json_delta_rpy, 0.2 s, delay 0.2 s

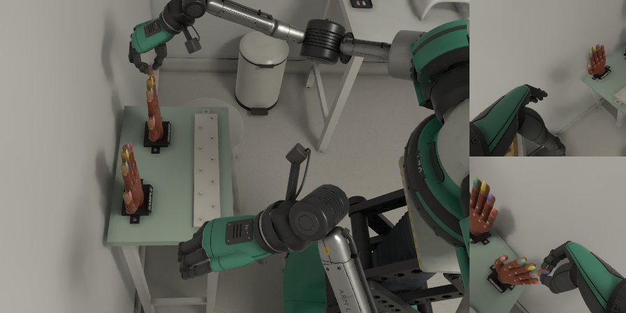R 691 -302 264, 6 -17 -98, 96 29 1, 8, tips 16 35 124, 23 58 125, 6 58 125, -10 43 56, -22 42 51. L 478 218 374, 0 0 -100, -100 0 0, 96, tips 15 12 123, 21 -106 124, 4 -106 125, -13 -107 122, -28 -104 102. Base. Camera 494 484 1023, -3 -58 -82, -100 -5 7

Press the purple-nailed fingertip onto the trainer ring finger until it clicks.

{"right": {"position": {"x": 0.3, "y": 0.3, "z": -0.1}, "rotation": {"roll": 0.1, "pitch": 0.2, "yaw": -0.6}, "grip": 0.00}}
